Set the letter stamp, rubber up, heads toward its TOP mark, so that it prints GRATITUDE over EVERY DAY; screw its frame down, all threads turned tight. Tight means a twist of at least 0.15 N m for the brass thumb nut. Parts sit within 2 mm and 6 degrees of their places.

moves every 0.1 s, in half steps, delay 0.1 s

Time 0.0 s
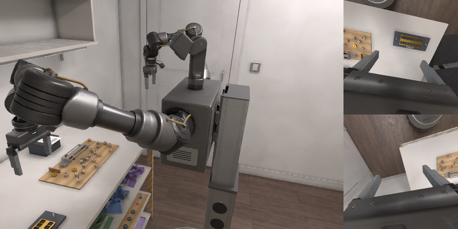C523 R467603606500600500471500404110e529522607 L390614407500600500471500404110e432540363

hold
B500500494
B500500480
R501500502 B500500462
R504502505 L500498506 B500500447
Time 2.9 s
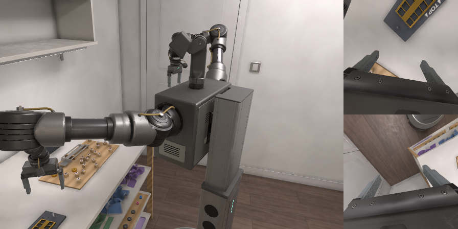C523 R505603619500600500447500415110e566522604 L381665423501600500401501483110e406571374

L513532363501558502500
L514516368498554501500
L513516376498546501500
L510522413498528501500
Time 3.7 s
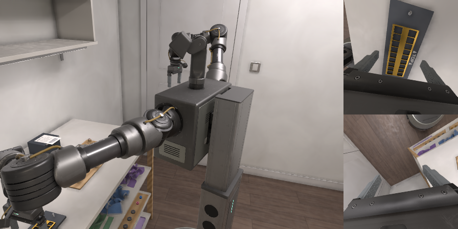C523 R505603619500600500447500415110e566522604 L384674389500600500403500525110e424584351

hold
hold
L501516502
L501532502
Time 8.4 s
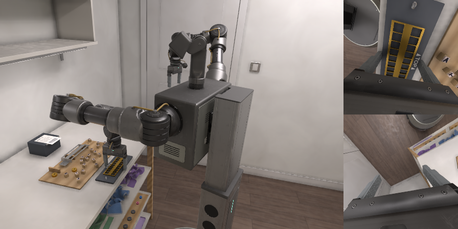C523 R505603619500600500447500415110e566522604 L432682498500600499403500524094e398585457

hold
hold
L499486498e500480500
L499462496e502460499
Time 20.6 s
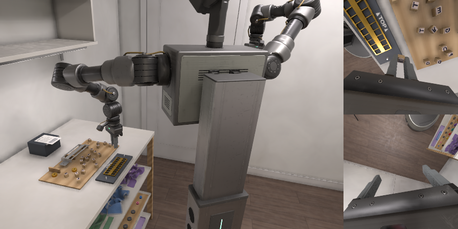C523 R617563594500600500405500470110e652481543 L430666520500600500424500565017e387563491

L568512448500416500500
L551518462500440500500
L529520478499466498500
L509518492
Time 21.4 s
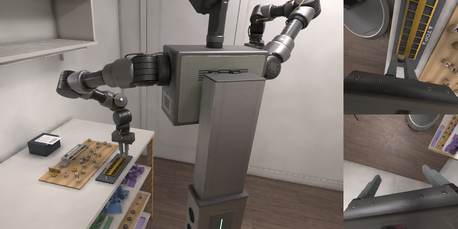C523 R617563594500600500405500470110e652481543 L441671512500600500403500524017e390571493

hold
L500510500
L500520500
L500522500
L499518498
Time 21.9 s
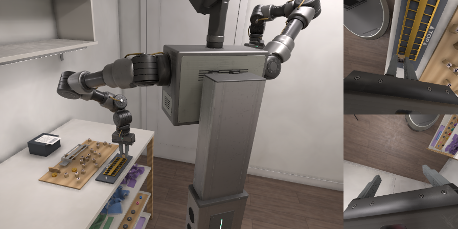C523 R617563594500600500405500470110e652481543 L441674512500600500403500524017e391573492

L500516500
L500514500
L500510500
L500506500
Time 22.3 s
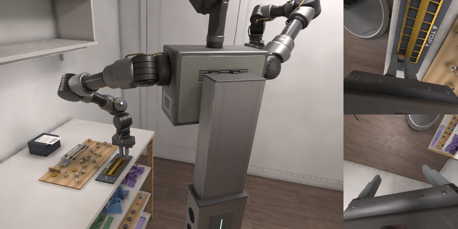C523 R617563594500600500405500470110e652481543 L441677512500600500403500524017e391575492

L500504500
hold
hold
hold
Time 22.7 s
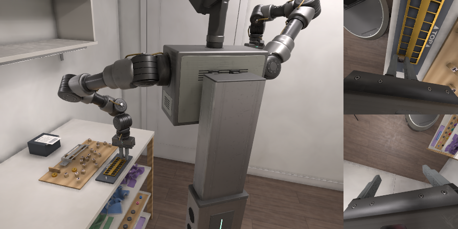C523 R617563594500600500405500470110e652481543 L441678512500600500403500524017e391575492

L500500500500500500514
L500500500500500500507
hold
hold
hold
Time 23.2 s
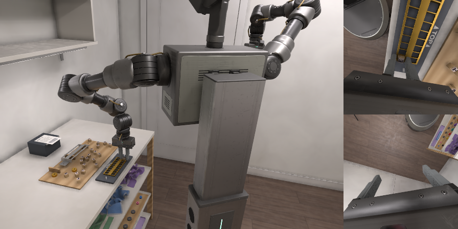C523 R617563594500600500405500470110e652481543 L441678512500600500403500524024e391575492

hold
L500484500
L500456500
L488442513501516502500
L467454536501546502500e487450506
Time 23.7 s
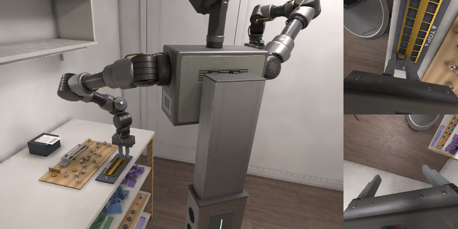C523 R617563594500600500405500470110e652481543 L441672512500600500403500525024e390571492

L447474558500578500500
L433488572498602501500
L428494576498612501500
L428496576500616500500
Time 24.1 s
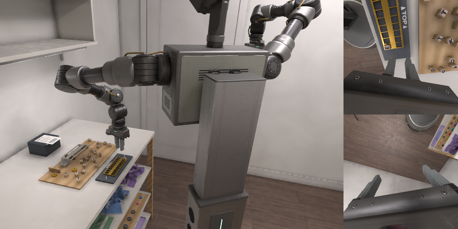C523 R617563594500600500405500470110e652481543 L430667524500600500431500573024e388564494

L431500574500616500500e505474525
L431500574500618500500e510474533
L431502577501616502500e515480540
L428508576501610502500e520486546
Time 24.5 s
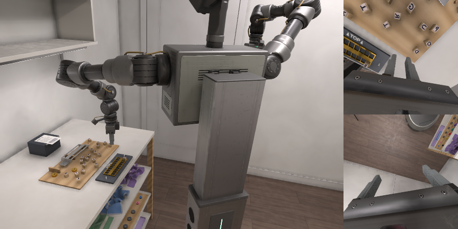C523 R617562594500600500405500470110e652481543 L416667539500600499504501600024e390559500

L441516563500590500500
L459524545500562500500
L480524522501534502500
L492516506501514502500
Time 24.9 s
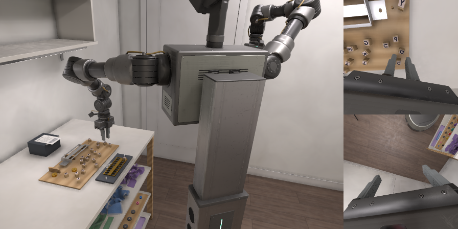C523 R617563594500600500405500470110e652481543 L405671550500600499556501583024e395560507

hold
hold
hold
L499502498
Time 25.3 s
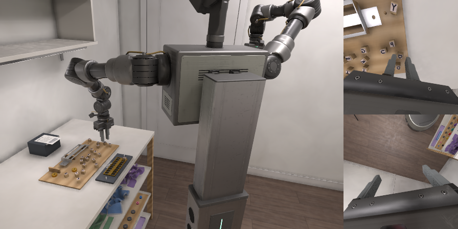C523 R617562594500600500405500470110e652481543 L405672550500600500559500581024e395560507

L497506497
L496516495500498500500
L499522496
L502524499
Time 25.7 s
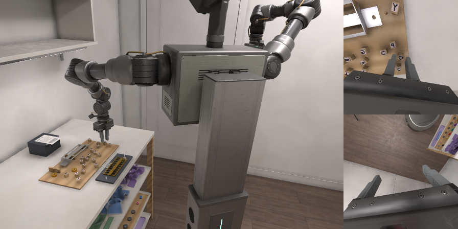C523 R617563594500600500405500470110e652481543 L404675550500600500558500581024e395562507

L500520500
L501512502
L500506500500500500489
L500502500
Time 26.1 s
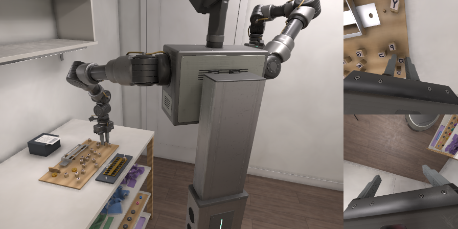C523 R617563594500600500405500470110e652481543 L405678550500600500558500581020e396564508

hold
hold
L500496500
L500472500
L502446496500502500500
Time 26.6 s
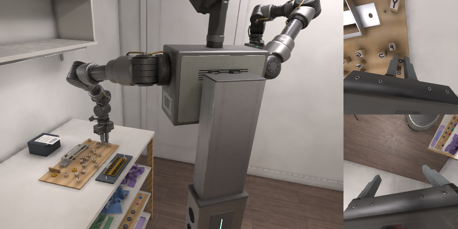C523 R617563594500600500405500470110e652481543 L405677550500600500558500581017e395563507

L510440471502516499500
L519454436500532500500e464472442
L531474403500548500500
L537486382500560500500
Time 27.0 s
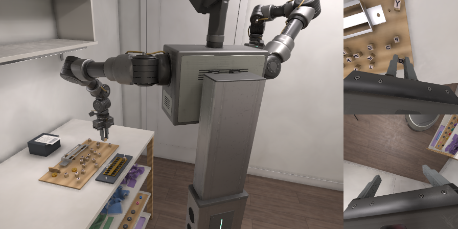C523 R617563594500600500405500470110e652481543 L407667542499600500569500572017e389557497

L544496369499570498500
L544498369499572498500e472506411
L545500370499574498500
L542502370499572498500e481516406
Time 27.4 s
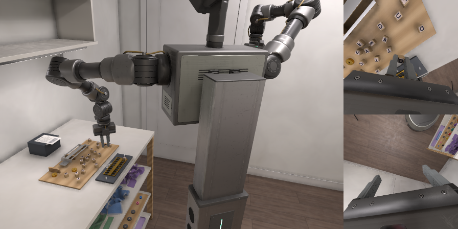C523 R617563594500600500405500470110e652481543 L415666516500600500595500532017e383557480

L542504373500568500500e489518413
L540506380500560500500e491514418
L532514405500546500500e496514440
L521520432499532498500
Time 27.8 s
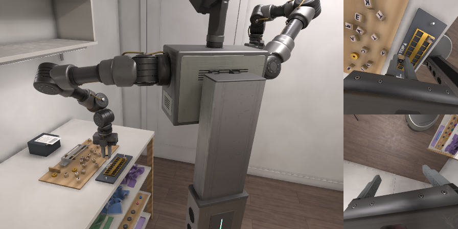C523 R617562594500600500405500470110e652481543 L424667492500600500599500487017e381560464

L511522467499518498500
L505518488
L500514500
L500510500
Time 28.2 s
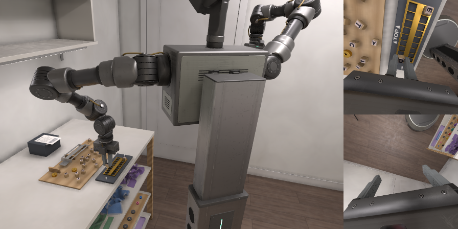C523 R617563594500600500405500470110e652481543 L426671485500600500597500476017e381562462

hold
hold
hold
hold
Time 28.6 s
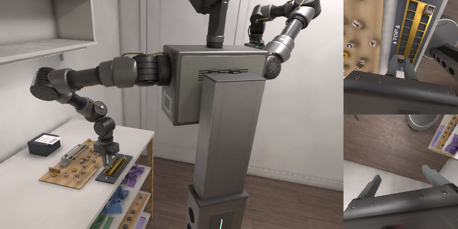C523 R617562594500600500405500470110e652481543 L426672485500600500597500476017e381562462

L498508501
L498516501
L500518500
L502516499
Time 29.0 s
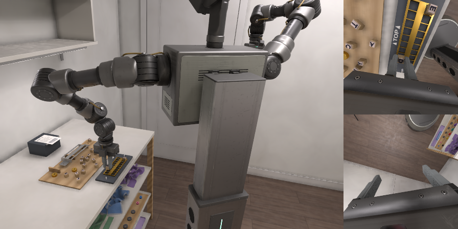C523 R617563594500600500405500470110e652481543 L426674485500600500597500476017e382564463

L500514500
L500514500
L500510500
L500508500
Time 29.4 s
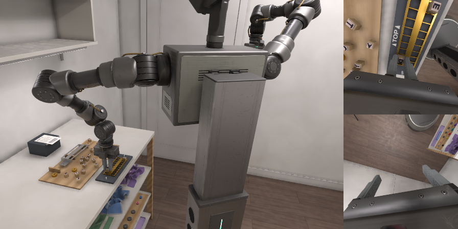C523 R617563594500600500405500470110e652481543 L426677485500600500597500476017e382565464

hold
hold
hold
L502500499500500500514
L500500500500500500504
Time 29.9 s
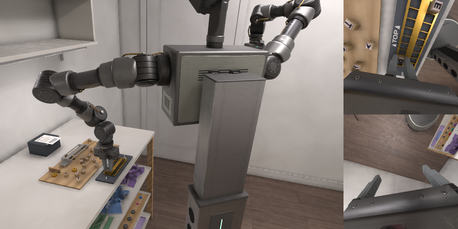C523 R617563594500600500405500470110e652481543 L426677486500600500597500476017e382566464

hold
hold
hold
hold
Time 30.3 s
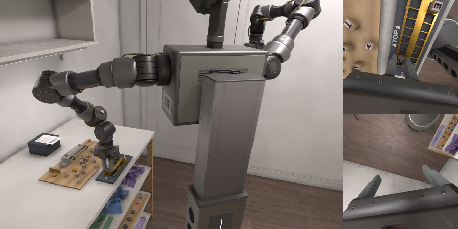C523 R617563594500600500405500470110e652481543 L425677486500600500597500476021e382566464

L502484499
L502456499
L488444505500484500500
L469456513500458500500
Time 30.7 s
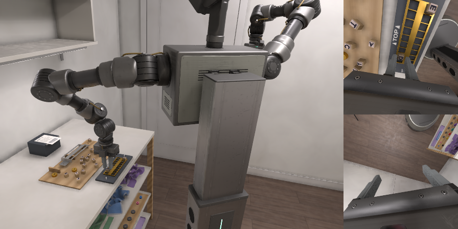C523 R617563594500600500405500470110e652481543 L425670486500600500598500479021e381562461

L450476519500432500500
L437490525498412501500
L430494528498398501500
L430498528500394500500
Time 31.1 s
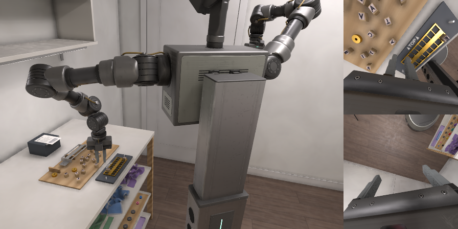C523 R617562594500600500405500470110e652481543 L414667490500600500594500535021e380558456

L431498527500394500500
L435500526500396500500
L435500526500396500500
L433502526500394500500e499492508
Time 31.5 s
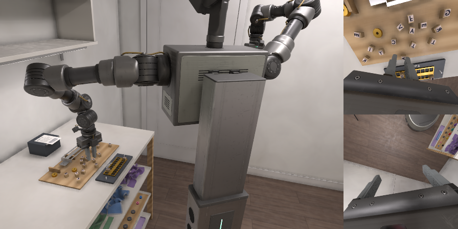C523 R617563594500600500405500470110e652481543 L400667496501600500546500589021e380556454

L431506527498398501500
L432510528498404501500
L447516521500424500500
L466522513501450502500
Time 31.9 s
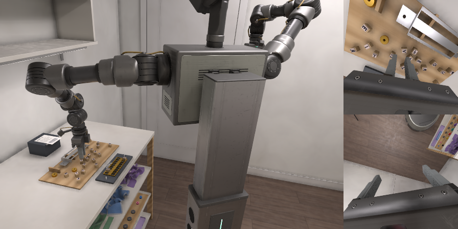C523 R617563594500600500405500470110e652481543 L387669501501600500483500599021e380556457

L484522506501474502500
hold
hold
L500500500500500500500
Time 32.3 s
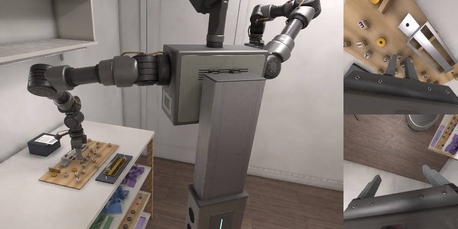C523 R617563594500600500405500470110e652481543 L385672502500600500471500596021e380558459

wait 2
L500502497500500500504
L502506496
L502516496
L502524499
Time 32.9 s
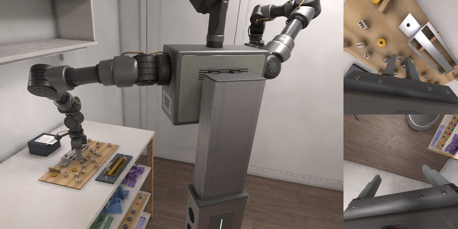C523 R617562594500600500405500470110e652481543 L385673501500600500471500596025e381559459

L500524500
L500520500
L500514500
L500506500500498500488
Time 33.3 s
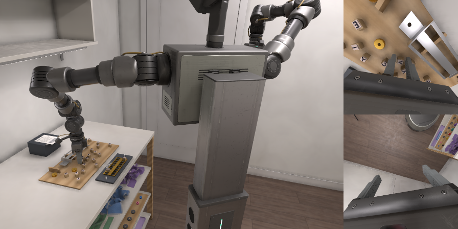C523 R617563594500600500405500470110e652481543 L385678501500600500471500596025e381561461

L500502500
hold
hold
hold
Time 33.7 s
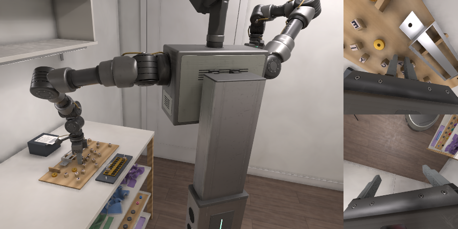C523 R617563594500600500405500470110e652481543 L385678501501600500471500596017e381561461

hold
L500494500
L500470500
L506446500500498500500
L531442503500484500500
L565454505498466501500
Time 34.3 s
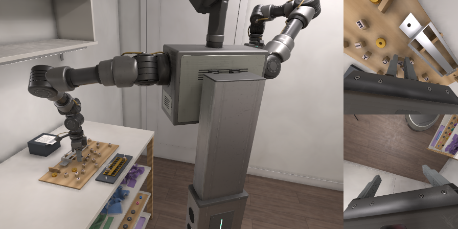C523 R617563594500600500405500470110e652481543 L386671501500600501469500595017e380557457

L601472508498446501500
L624486513500432500500e502510543
L637496513499422498500
L637500513499420498500
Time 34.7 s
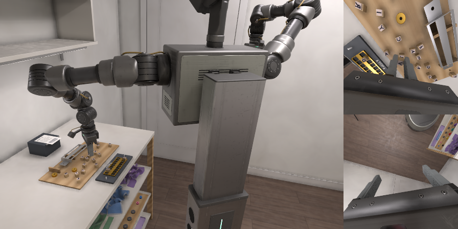C523 R617563594500600500405500470110e652481543 L407666503499600500436499577017e381559464

L635504511499422498500
L627506511500430500500
L601512508500446500500
L572520507502462499500
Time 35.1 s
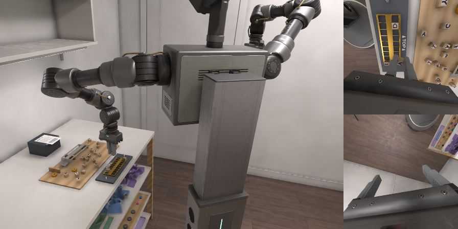C523 R617562594500600500405500470110e652481543 L433667505499600500407499536017e386569482

L537522503500480497500
L513518500
L500512500
L497510500
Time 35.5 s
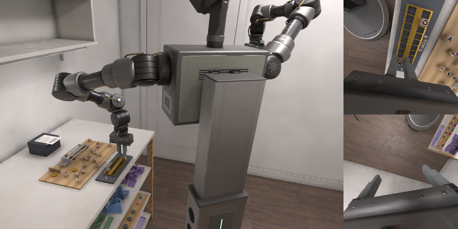C523 R617563594500600500405500470110e652481543 L439671506500600500403500524017e388573485

hold
hold
hold
hold
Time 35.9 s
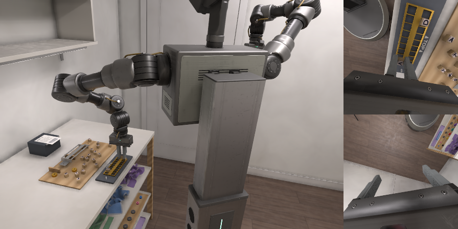C523 R617563594500600500405500470110e652481543 L439672506501600500403500524017e388573485

hold
L500510500e505500509
L501518502500498500500e505504509
L501520502e507510505
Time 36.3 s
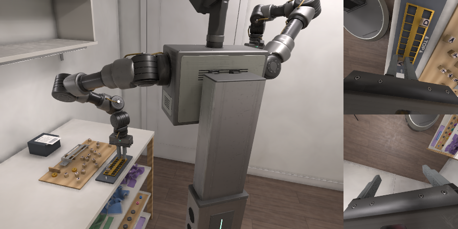C523 R617562594500600500405500470110e652481543 L439673506500600500403500523017e388573486

L500518500
L502516499
L500512500
L500510500
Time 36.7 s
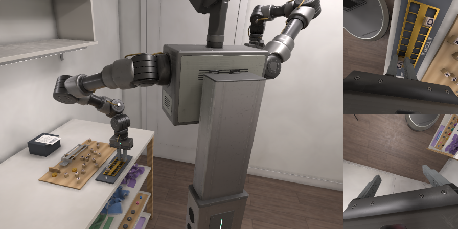C523 R617563594500600500405500470110e652481543 L439676506500600500403500523017e389575486

L500508500
hold
hold
hold
L500500500500500500515
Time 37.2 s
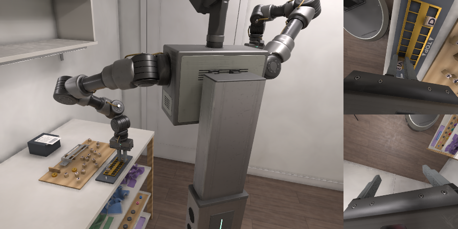C523 R617563594500600500405500470110e652481543 L439677506500600500403500523017e389576486

L500500500500500500504
hold
hold
hold
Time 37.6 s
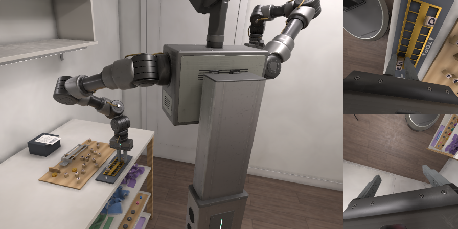C523 R617563594500600500405500470110e652481543 L439678506500600500403500523021e389576486

hold
L500484500
L500456500
L488444510500512500500
L466454528498532501500
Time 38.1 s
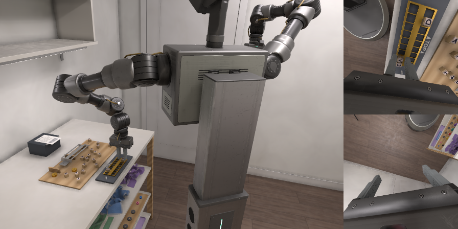C523 R617563594500600500405500470110e652481543 L439671507501600500403500525021e388572485

L444474548498558501500
L422486563500580500500
L412494572500594500500e490466498
L412498572500598500500e495468510
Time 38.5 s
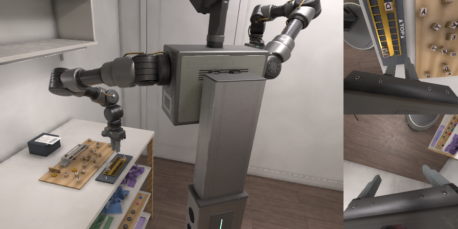C523 R617563594500600500405500470110e652481543 L425667518500600500427501569021e385565484

L414498572501600502500
L413500574501602502500
L416504571500596500500
L421510567500586500500
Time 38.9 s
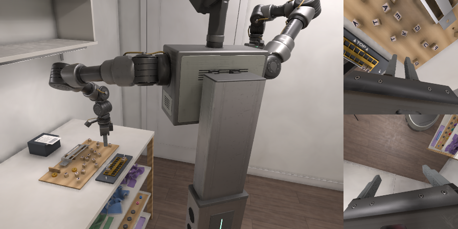C523 R617563594500600500405500470110e652481543 L408667533500600499487501599021e386561489

L435516553503566500500
L460524534501542502500
L482522513501520502500
L495514504
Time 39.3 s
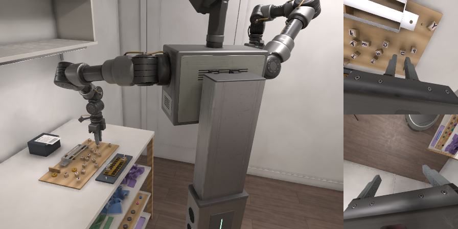C523 R617563594500600500405500470110e652481543 L398671540500600500520500598021e389562495

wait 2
L502500499500500500500
L500500500
hold
L501500502
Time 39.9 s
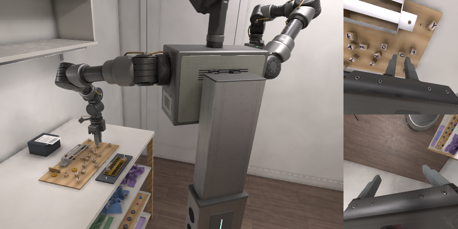C523 R617563594500600500405500470110e652481543 L398672540500600500521500598021e389563494

L503504500
L501510502e504500507
L500520500
L500524500
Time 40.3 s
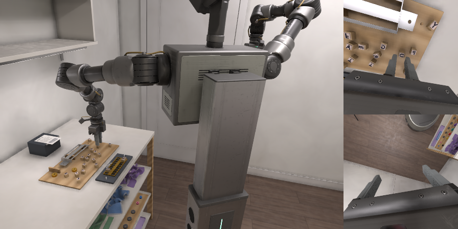C523 R617562594500600500405500470110e652481543 L398674541500600500521500598021e389563496

L502524499
L500516500
L500510500
L500504500500500500492
